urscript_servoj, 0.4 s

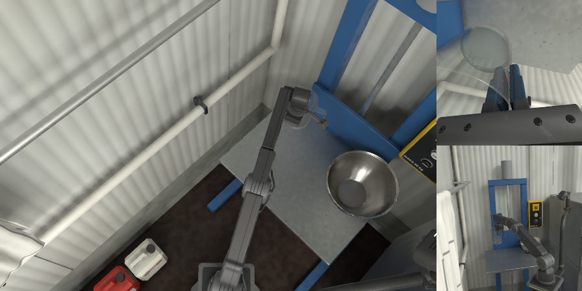R joints 18 55 35 -1 82 -82, 580 -238 1055, 13 -6 -99, -90 42 -14, 7. Camera -96 8 2316, 41 2 -91, 2 -100 -1
servoj([0.3072, 0.9670, 0.6065, -0.0176, 1.4288, -1.4364])
rq_move(237)

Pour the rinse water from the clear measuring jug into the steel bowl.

servoj([0.4176, 0.8594, 0.7322, -0.1046, 1.4843, -1.4510])
rq_move(255)
